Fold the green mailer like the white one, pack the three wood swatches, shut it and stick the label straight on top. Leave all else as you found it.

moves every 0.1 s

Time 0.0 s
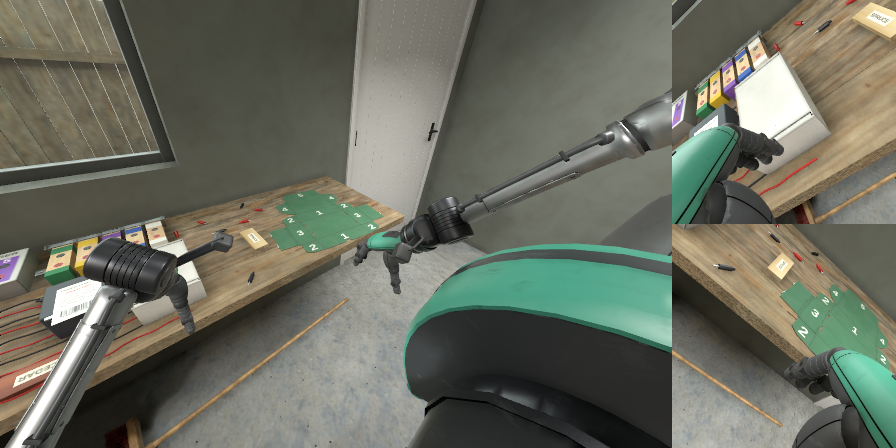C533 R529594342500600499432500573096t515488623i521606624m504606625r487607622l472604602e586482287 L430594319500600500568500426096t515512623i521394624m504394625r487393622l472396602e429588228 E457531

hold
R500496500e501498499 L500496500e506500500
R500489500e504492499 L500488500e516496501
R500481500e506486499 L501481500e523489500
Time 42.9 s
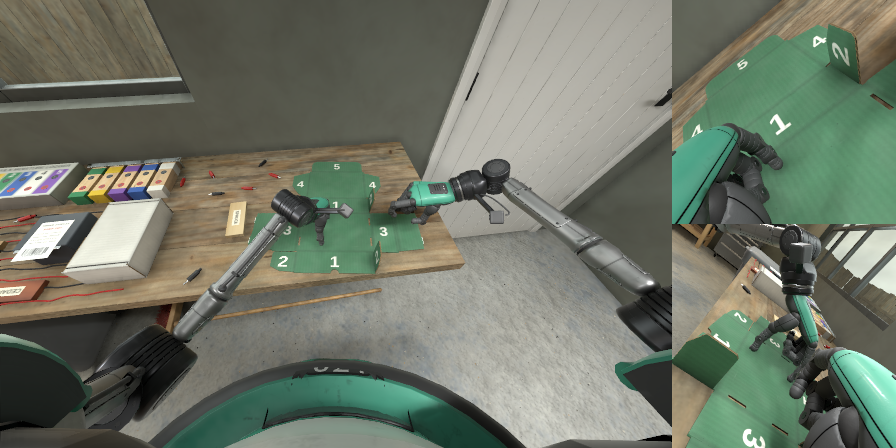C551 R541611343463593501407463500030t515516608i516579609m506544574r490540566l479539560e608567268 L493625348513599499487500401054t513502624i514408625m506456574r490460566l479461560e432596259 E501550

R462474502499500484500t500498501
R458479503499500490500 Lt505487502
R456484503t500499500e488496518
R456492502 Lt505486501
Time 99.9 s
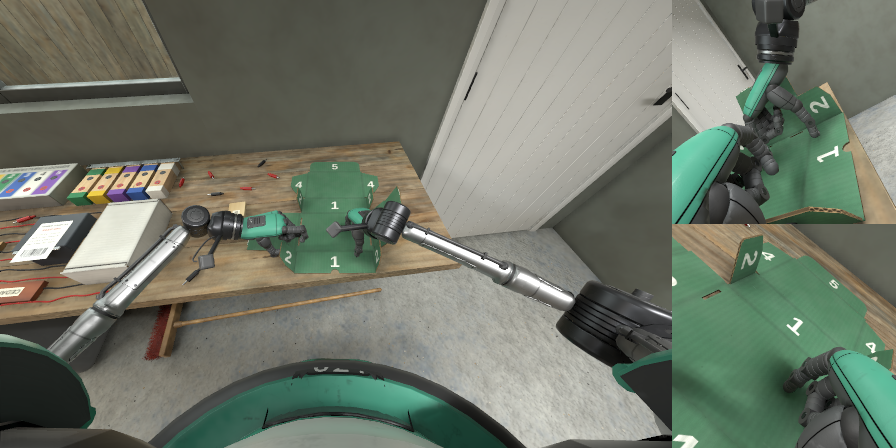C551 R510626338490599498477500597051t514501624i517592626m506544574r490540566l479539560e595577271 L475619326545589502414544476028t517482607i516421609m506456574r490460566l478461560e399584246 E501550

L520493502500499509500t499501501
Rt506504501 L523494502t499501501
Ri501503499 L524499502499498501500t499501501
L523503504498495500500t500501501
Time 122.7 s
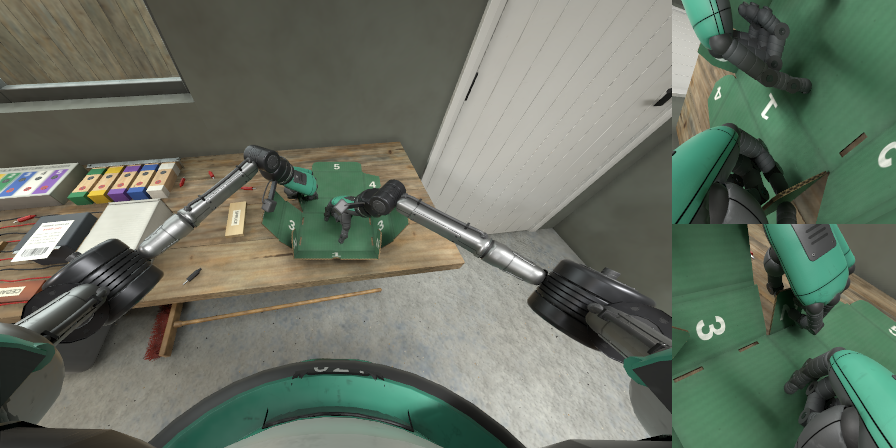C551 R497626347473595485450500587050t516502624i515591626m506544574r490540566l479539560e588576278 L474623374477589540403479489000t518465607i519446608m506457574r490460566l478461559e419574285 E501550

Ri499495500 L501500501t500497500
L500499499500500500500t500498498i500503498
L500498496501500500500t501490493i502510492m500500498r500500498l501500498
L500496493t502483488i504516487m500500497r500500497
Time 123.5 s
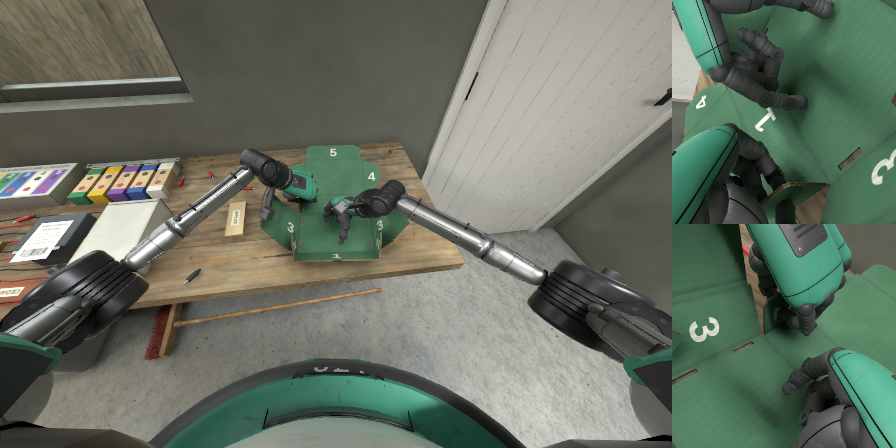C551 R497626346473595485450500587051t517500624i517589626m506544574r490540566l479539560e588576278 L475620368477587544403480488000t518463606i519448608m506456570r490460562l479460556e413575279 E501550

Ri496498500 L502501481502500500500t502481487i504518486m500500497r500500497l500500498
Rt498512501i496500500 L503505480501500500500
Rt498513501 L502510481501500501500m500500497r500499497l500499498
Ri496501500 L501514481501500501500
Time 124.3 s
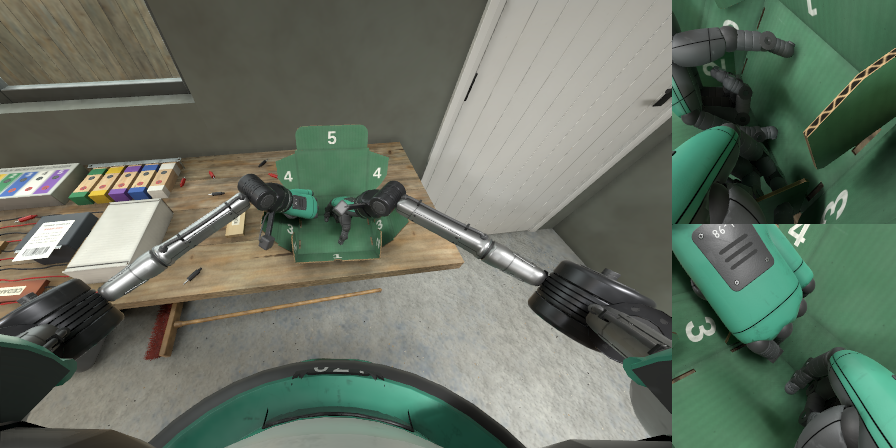C551 R497626347473595485450500586051t517501624i514591625m506544574r490540566l479539560e588576279 L476624357477584550403481487000t516465606i520450606m507454564r490459556l478459551e407579271 E501550

Rt498512501i497500500 L498518502
R502517501t498512501 L498517503i504515489r500498500
R502499501 L498515504
R501481501
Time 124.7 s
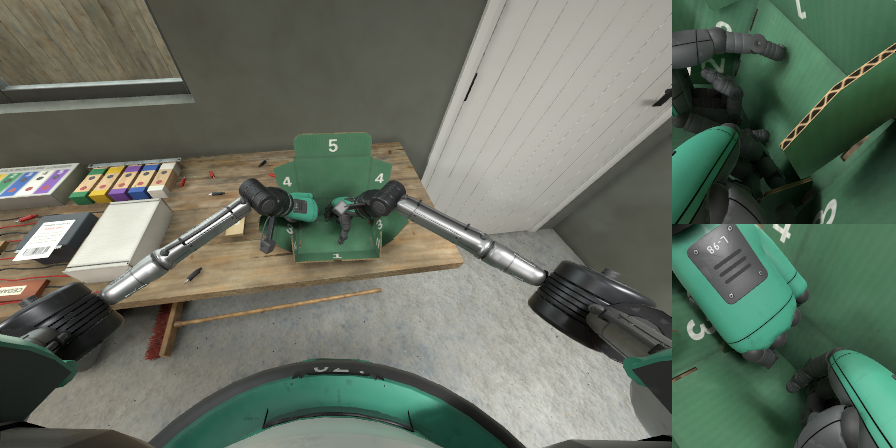C551 R497625346474595484450501587046t516507625i512594625m506544574r490540566l479539560e588576279 L476625356477584550403481487000t517465606i520451606m507454563r490457556l478458551e407579271 E501550

R500477503t499504500i500497500
R500486502t500493500i503499500 L498509502
Rt500490499i503500500
Rt500491499
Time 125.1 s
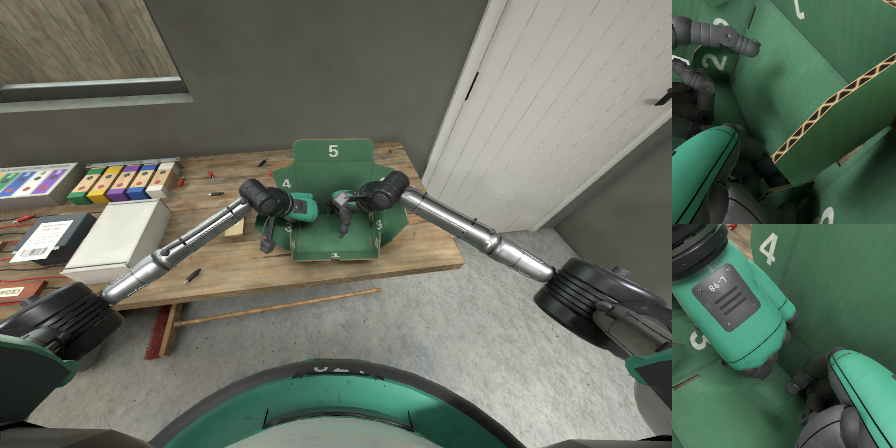C551 R497619345474595485451501587045t515507625i514591625m506544574r490540566l479539560e590575278 L476626356477584550403481487000t518465606i520450606m507454563r490456556l478458551e407579270 E501550

hold
hold
hold
R499501500
R499500499
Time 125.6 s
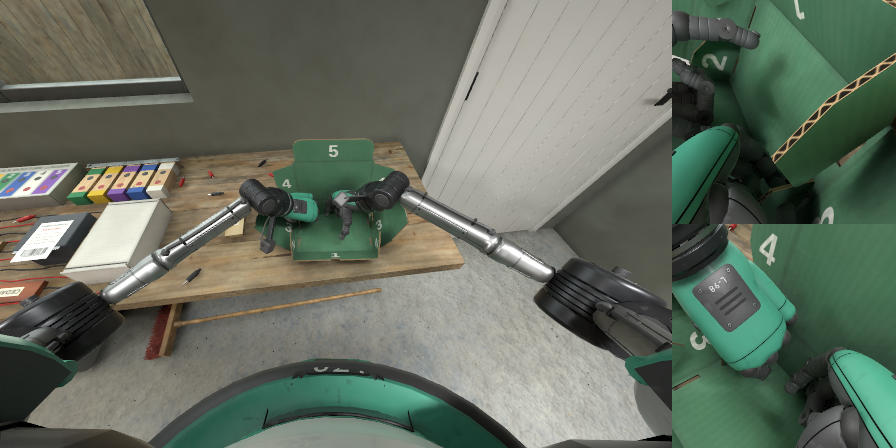C551 R497619345474595485451500587050t515502624i515591625m506544574r490540566l479539560e590575278 L476626356477584550403481487000t518465606i520451606m507454563r490456556l478458551e407579270 E501550

hold
hold
hold
R500487499t500503497i500493492e504493503
R500473496500499500500t501509491i501488484
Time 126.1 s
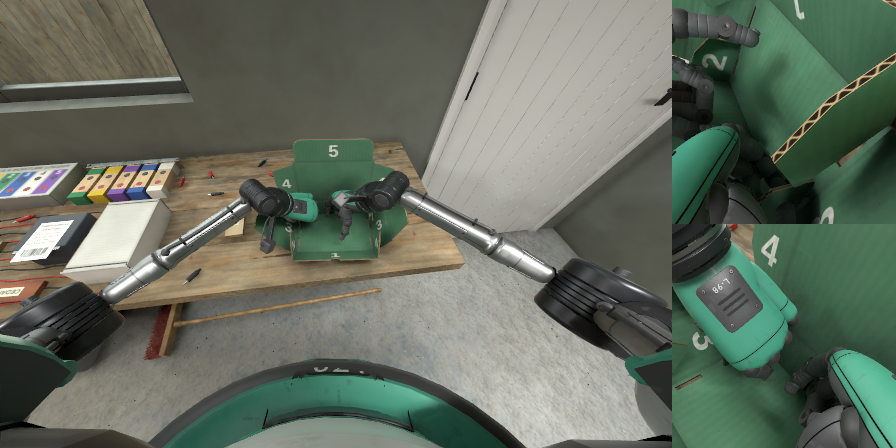C551 R497618344474595485451501587048t515503624i515589624m506544574r490540566l479539560e590574278 L476626356477584550403481487000t518465606i520451606m507454563r490456556l478458551e407579269 E501550

R504465493502495497500t501513483i501488483
R508469491504490494500t501511486i502490490
R512478491506485493500t500510491i501490497
R514489492506483492500t501510497i501495500
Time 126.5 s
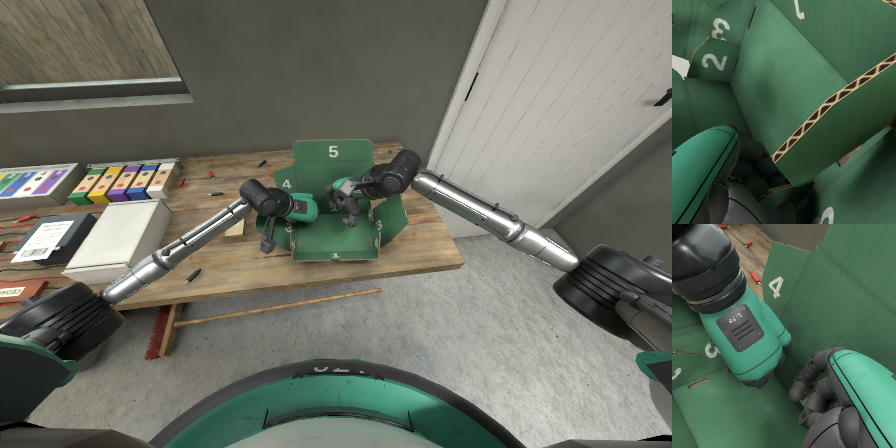C551 R500606342480597487444499583028t516516608i516575608m506544574r490540566l479539560e595569280 L476627356477584550403481487000t518465606i520451606m507454563r490456556l478458551e407579270 E501550

R515498492506483491500t501505499i501495500
R514499493507483491500t500502499i500497500
R514500493507483491500i500497500
R514500493507483491500t500501500
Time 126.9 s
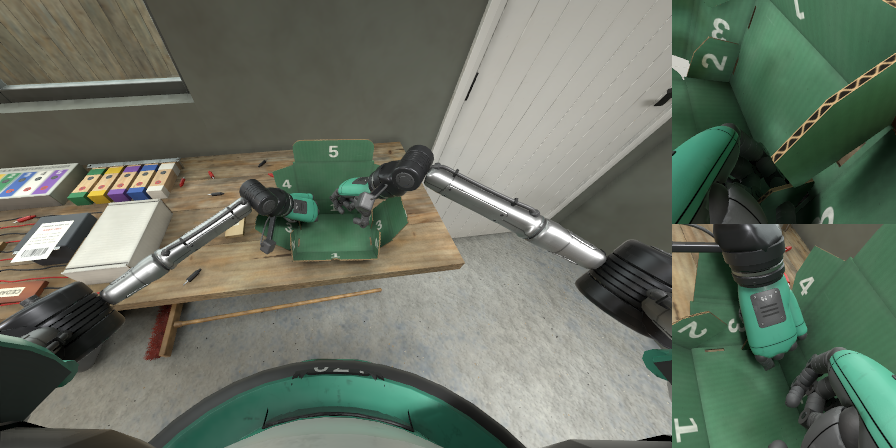C551 R507604338496600495423500564018t517523606i517568608m506544574r490540566l479539560e599565279 L476627356477584550403481487000t518465606i520451606m507454563r490456556l478458551e407579270 E501550

R515501493506483491500
R515500493506483491500t501503499i501496498m500500499l500500499
R516500493507483491500t500502500i500499500m500500501l500501500
R515500492507483491500t500502499i500498499m500500499
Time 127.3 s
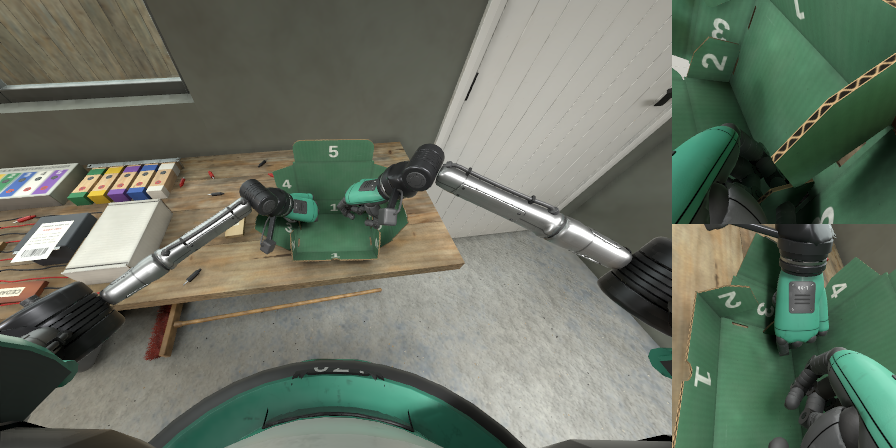C551 R514604335508599506411505544014t517525606i518566607m506544574r490540566l479539559e604561277 L476627356477584550403481487000t518465606i520451606m507454563r490456556l478458551e407579270 E501550

R515501492507483491500t500501501i500502501m500500501
R515501493507483491500t500501500
R515502493506483491500l500499500
R515505492506484491500
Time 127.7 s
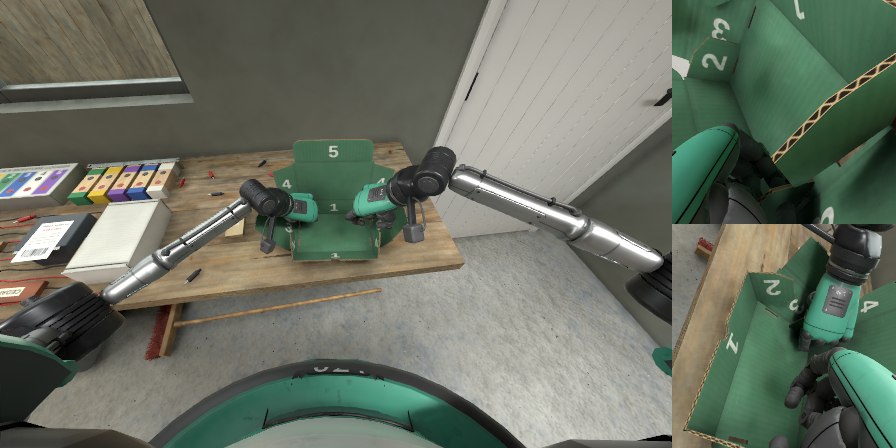C551 R521605332518596520403513523014t517527606i518567608m506543575r490540566l479540560e608558275 L476627356477584550403481487000t518465606i520451606m507454563r490456556l478458551e407579270 E501550

R514515493506485492500
R513526494506486493500
R508531497503491495500e503503494
R503529499e500505497
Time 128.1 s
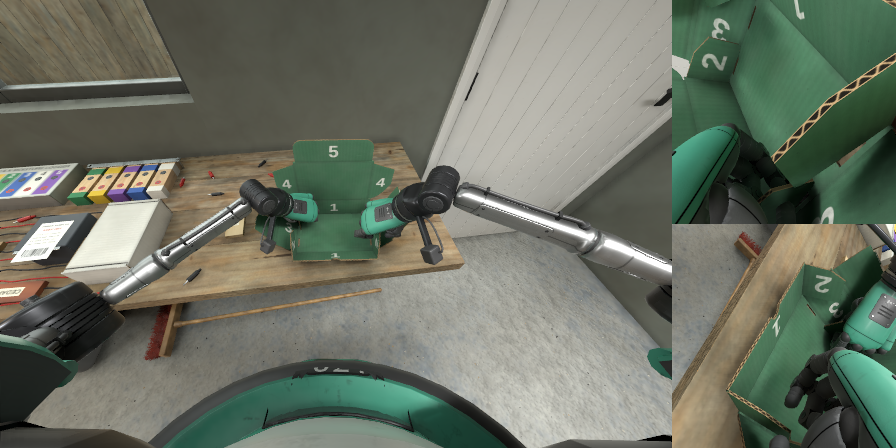C551 R526613330522593531402521506014t517527606i518568608m506544575r490540566l479539560e610558272 L476627356477584550403481487000t518465606i520451606m507454563r490456556l478458551e407579270 E501550

R500518501
R499508501
hold
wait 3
R500501501t500503500i500497500
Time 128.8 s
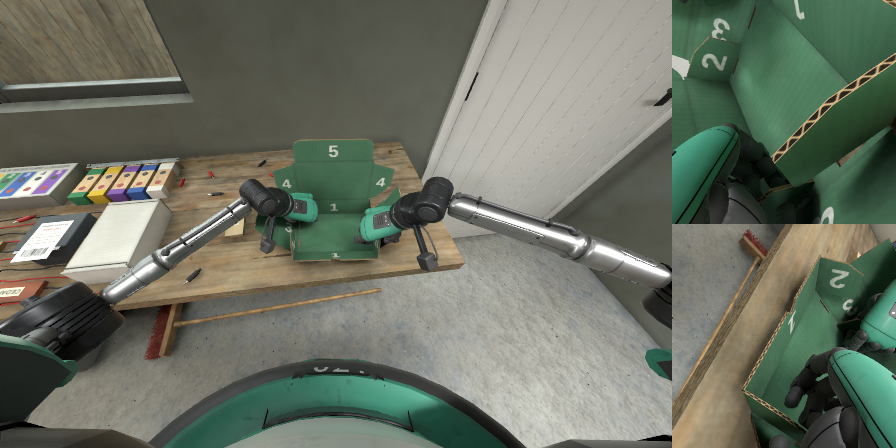C551 R526617330522592531403522506014t517527606i518568608m506544575r490540566l479539560e610559272 L476626356477584550403481487000t518465606i520451606m507454563r490456556l478458551e407579270 E501550

R501502501t500505500i500495500
Ri500495500
R500502501i500495500
R499501501i500495500
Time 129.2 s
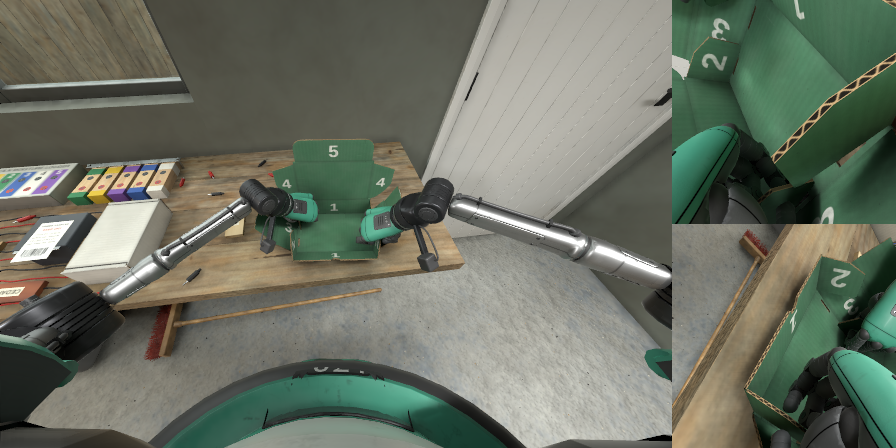C551 R526618330522592531403522506007t517531606i518562608m506543575r490540566l479539560e610559271 L476626356477584550403481487000t518465606i520451606m507454563r490456556l478458551e407579270 E501550

Rt501501500i501495500
R498500501t501502500i501495500
Rt500503500i501495500
Rt500504500i501495500 Lt502479488
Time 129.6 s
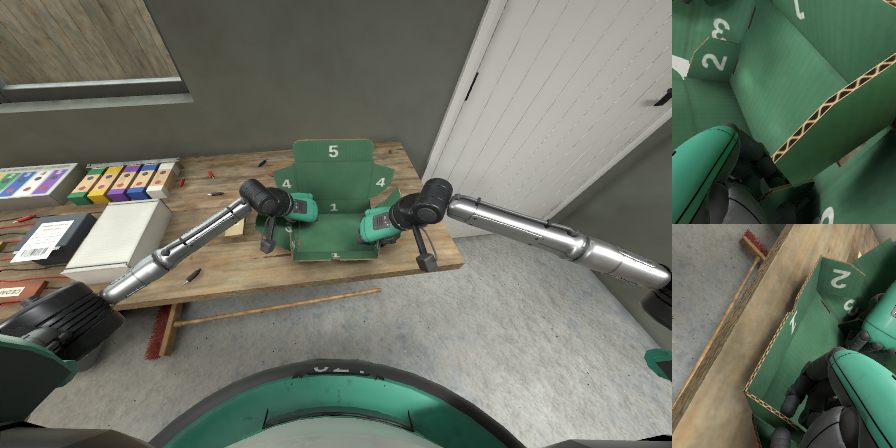C551 R526618330522593531403522506002t518533606i519556608m506543575r490540566l479539560e610559272 L476626356477584550403481487000t518465606i520451606m507454563r490456556l478458551e407579270 E501550

R499500502i500495500
R499501504t500503500
R499503507t500501499i500497498m500500499
R498504513t501509494i502491493m500500497r500501498l500501498
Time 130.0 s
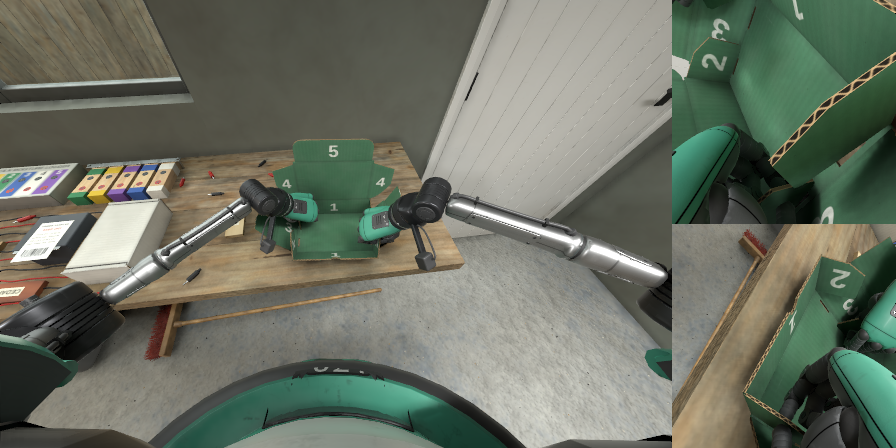C551 R526618331522592531403522506000t518536607i519553608m506543574r490540566l479539560e609560272 L476627356477584550403481487000t518465606i520451606m507454563r490456556l478458551e407579270 E501550

R497506518t502516490i504485489r500500497l501500497
R498508521t502518488i503484488m500500497r500500497
R500511520t503518489i503484490m500500497r500500497l501501497
R500513517m500500497r500500497l501500497
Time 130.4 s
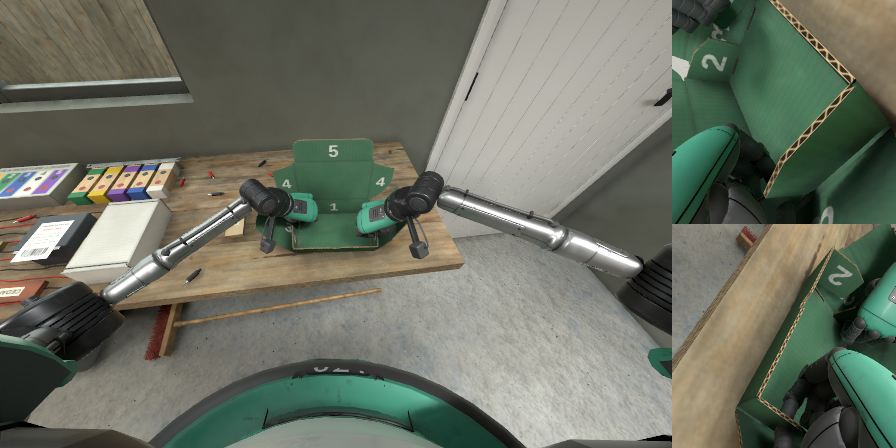C551 R525620337522593530402521506000t517536605i520552606m506544571r490540563l479539557e606561276 L476627356477584550403481487000t518465606i520451606m507454563r490456556l478458551e407579270 E501550

R500514514m500500497r500500497
R500514510m500500497r500500497l500500498
R501513507
R502511504t504519489i503486491m500500497r500501498l500501498
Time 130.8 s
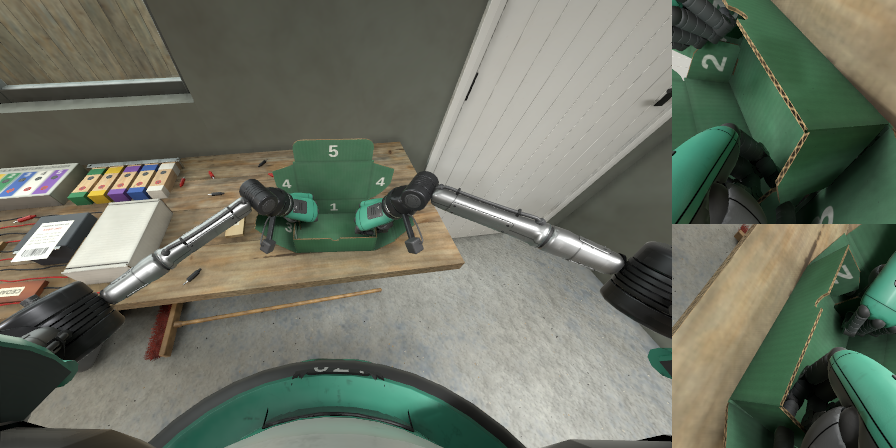C551 R524623341522593531402521505000t517536605i520550605m506544568r491540559l479539554e603563277 L476627356477584550403481487000t518465606i520450606m507454563r490456556l478458551e407579270 E501550

hold
R502509503
Ri503485491m500500497r499501498l500501499
hold
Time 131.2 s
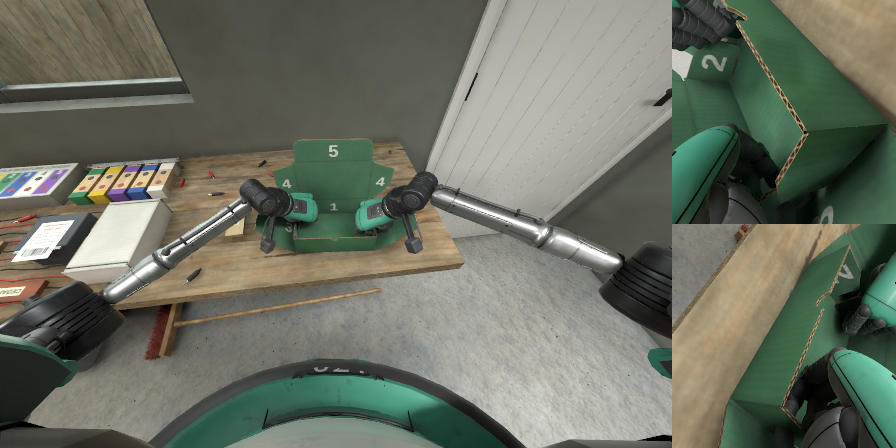C551 R524624342522593531402521505000t517536605i520550605m506545566r490541557l479540552e603563278 L476627357477584550403481487000t518465606i520450606m507454563r490456556l478458551e408579270 E501550

L498509500502500500500
L498510499509500500500
Rm500500498r500502499l500501499 L497511498514500501500
L496512498516500501500
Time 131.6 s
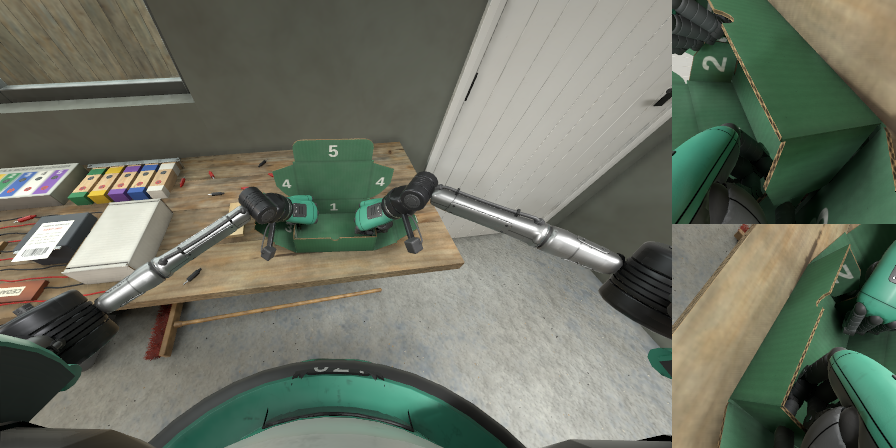C551 R524624342522593531402521505000t517536605i520550605m506545564r490542556l478541551e603563278 L475626357477577559403483485000t517465606i520450606m506454563r490456556l478458551e406581266 E501550

L496513498517500500500
L496513498517500500500
L496515498517500500500
L497517498518500500500
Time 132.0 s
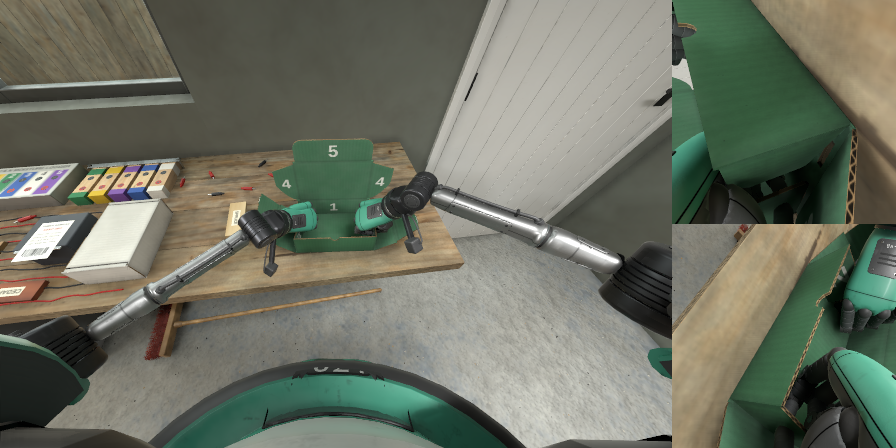C551 R524624342521593531402521505000t517536605i520550605m506545562r490543556l478542551e603563278 L475626357477561576403487481000t515465606i520450606m506454563r490456556l478458551e405584258 E501550

L497517498514500500500
hold
L496517499505500501500
hold
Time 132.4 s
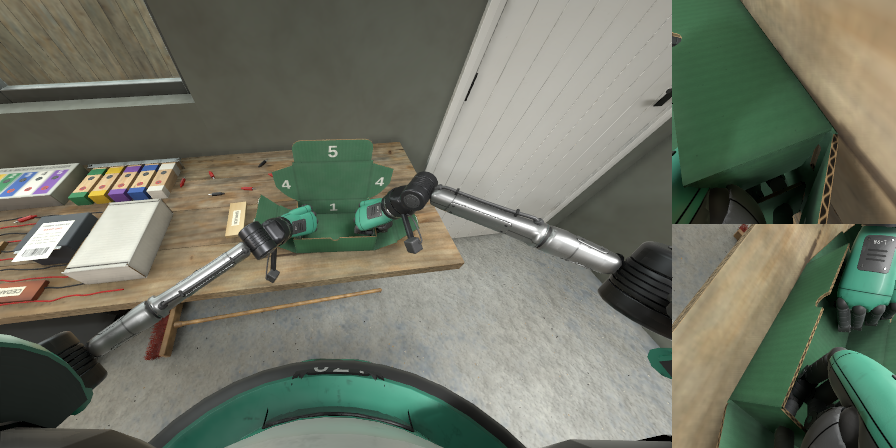C551 R524624342521593531402521505000t517536605i520550605m506545562r490543556l478542551e603563278 L475626357477555580403489480000t515465606i520451606m506454564r490456556l478458551e405586254 E501550

hold
R503507502t502514493i502488494 L497516501507501500500t506477485i504517487
R503506502t501505498i501496498 L497516501508501500500t506476484i504518486
Rt500499500i500500499 L497515502509501501500t506475484
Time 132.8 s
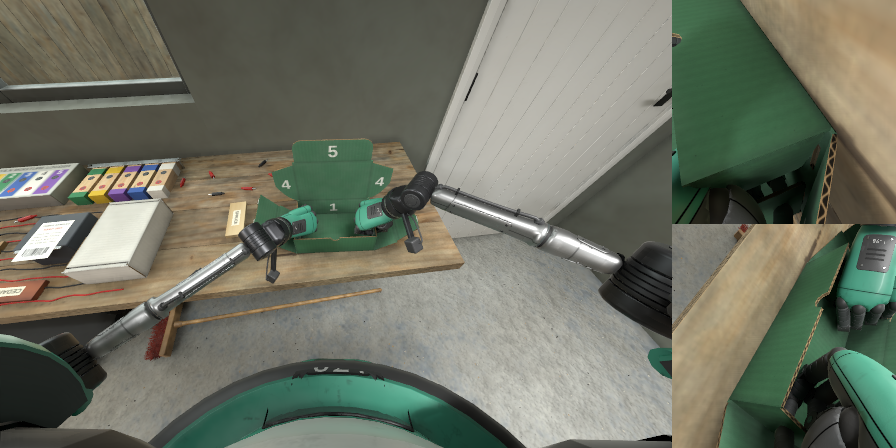C551 R524623342522593531402521505000t516536605i520551605m506545562r490543556l478542551e603563278 L475626356477555581403489480000t515465606i520451606m506454564r490456556l478458551e405586254 E501550

R502505502t500498500i500501500 L497514502511501501500
R502494499t500497500i499502500 L497514502512501501500
R502481497499500500500t500497500 L496514502512500500500t505475483
R503465498497500503500t500495500i499507500m500499502r500499501l500499501 L496514502
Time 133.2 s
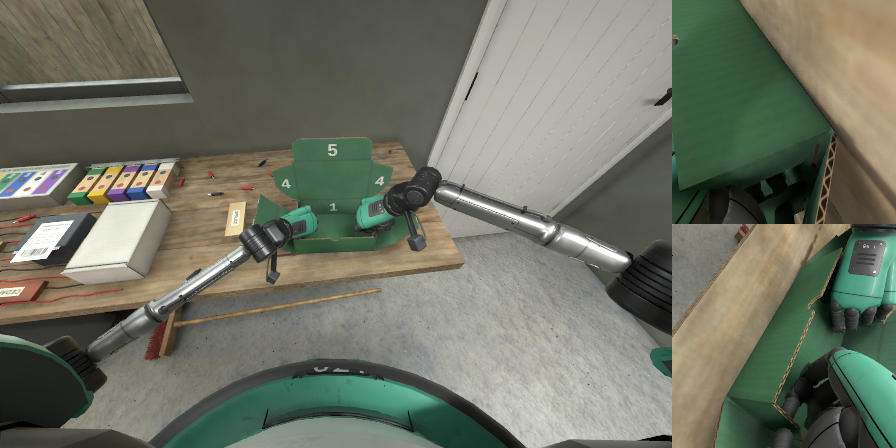C551 R525619341522593530402521505002t516532605i519554606m506545562r490543556l478542551e604561277 L475625356476552582403489479000t516465606i520451606m506454564r490456556l478458551e405587253 E501550

R504457500493499505500t500491501i498515501m500499506r500499502
R506457505489499508500t501494501i498516501m500500507r500498506l501498505
R508463510486498509500t501498501i499509502m500500507r500499504l500499503
R509467513485498510500i500501501m500500506r500497505l501498506
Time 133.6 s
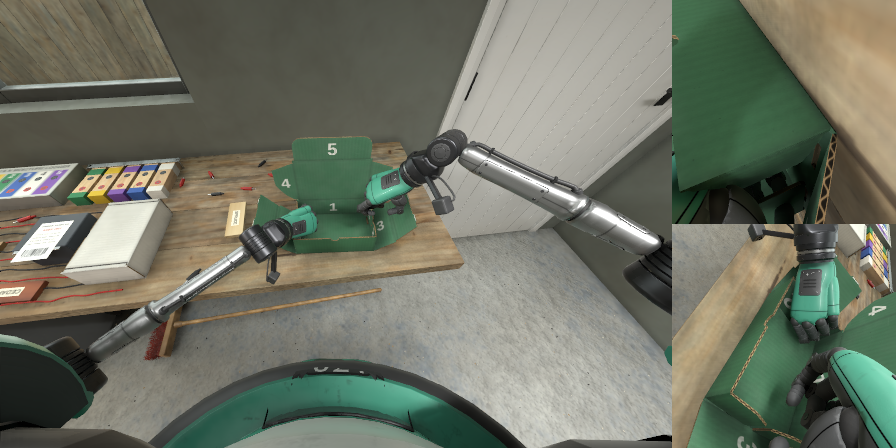C551 R527603342511598516401511501016t517526606i517569607m506544570r490541561l478540555e606556278 L475625356476552582403489479000t516465606i520451606m506454564r490456556l478458551e405587253 E501550

R508469513486498510500i500498501m500499505r500498503
R506474511488498508500r500499503l501499504e495492510 L496515502510501500500
R504481509491499506500r500500502e496493508
R502490506495499503500
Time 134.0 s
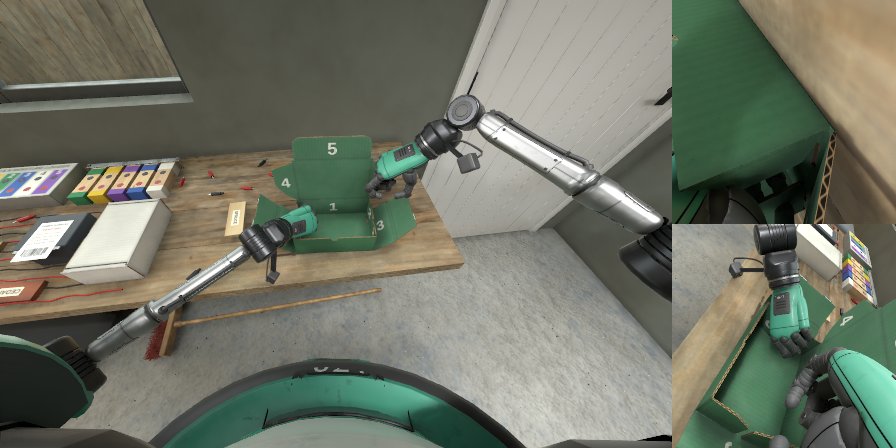C551 R530593345501600502400501498014t517526606i517568608m506543574r490539564l479539559e604553282 L475625356476551583403488479000t516465606i520451606m506454564r490456556l478458551e405587253 E501550

Rr500501501
Rr500501501
Rr500501501
hold
Rr500500501
hold
R498501502
hold
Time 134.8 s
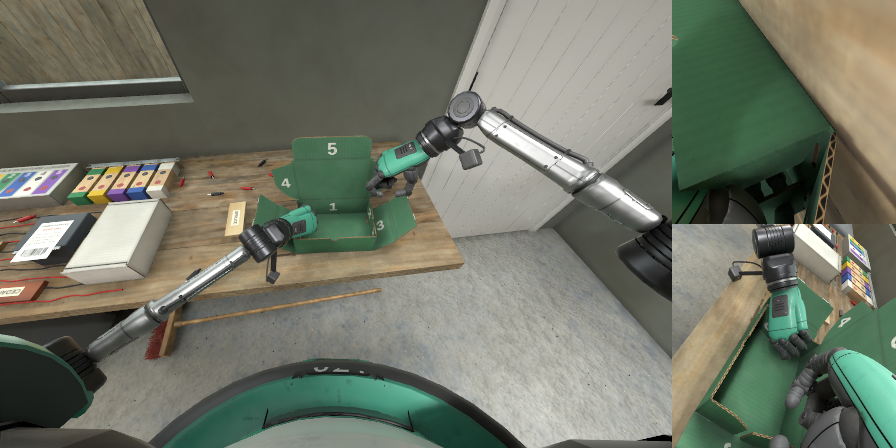C551 R530593345500600501400500497014t517527606i517568608m506543574r490540566l479539559e604553282 L475625356476551582403488479000t516465606i520451606m506454564r490456556l478458551e405587253 E501550

hold
R498501502
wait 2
R499501502t500499501i500501502m500500501
Rt501494509i499509511m499501512
Rt500480517i501523517m498515535
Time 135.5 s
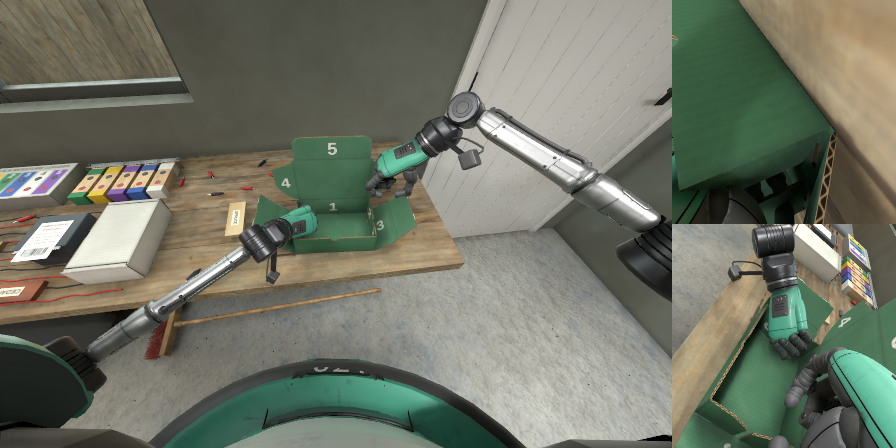C551 R529593345500600501400500497016t517525609i517570612m506543577r490540566l479539559e603553283 L475625356476551582403488479000t516465606i520451606m506454564r490456556l478458551e405587253 E501550

Rt499469516i503532514m499537547
Rt500469508i506527505m501558537
Rt499481501i506514499m502543518
Rt498491498i504505499m501528502
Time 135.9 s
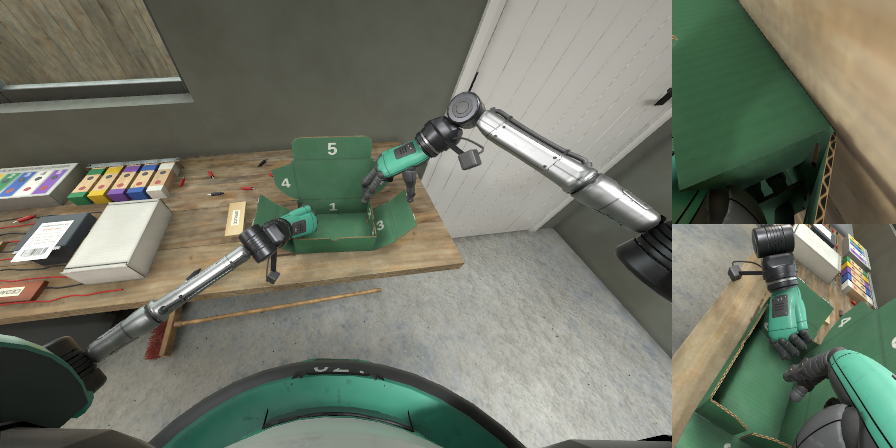C551 R530593345500600501400500497093t517491624i522604625m506594626r490540566l479539559e603553283 L475625356476551582403488479000t516465606i520451606m506454564r490456556l478458551e405587253 E501550

Rm500512499
hold
Rm500503500
hold
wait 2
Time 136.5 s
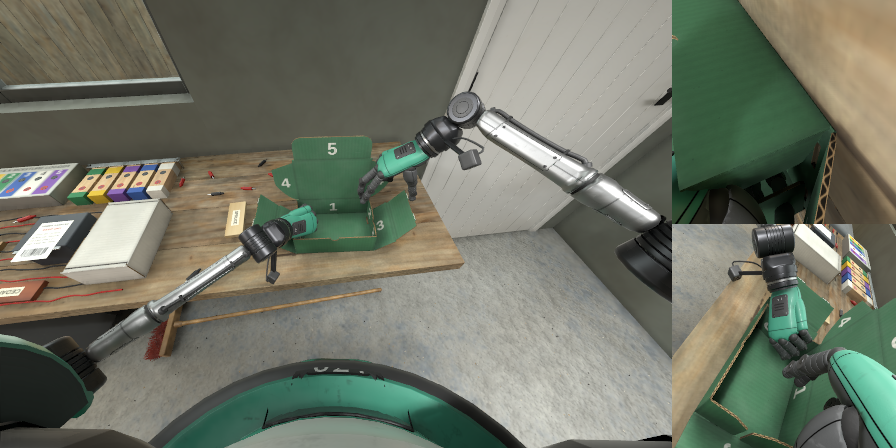C551 R530593345500600501400500497096t515488623i524606624m506606625r490540566l479539559e603553283 L475625356476551582403488479000t516465606i520451606m506454564r490456556l478458551e405587253 E501550

R505501502500500501500t500504501i500496501m500499500 L496514502
R512501502t500512501i500490501m500493500
R520502502500500502500t500517501i500485501m500488500 L496513502
R524502502500500503500t500514501i500488500m500488500 L497512502
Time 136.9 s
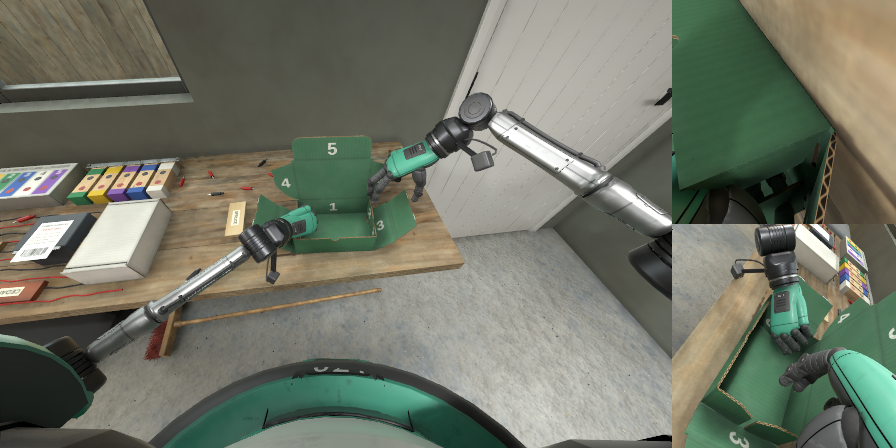C551 R534593345499600501400499497084t515499624i524596626m506600625r490540566l479539559e606553280 L475625356476552582403489479000t516465606i520451606m506454564r490456556l478458551e405587253 E501550

R526502502499500503500t500512500i500489500m500488500 L496511502509500500500
R526502502499500503500t500513500i500488500m500488500 L496510502
R526502502500500503500t500512500i500488500m500488500
R526502501500500503500t500510500i500488500m500488500
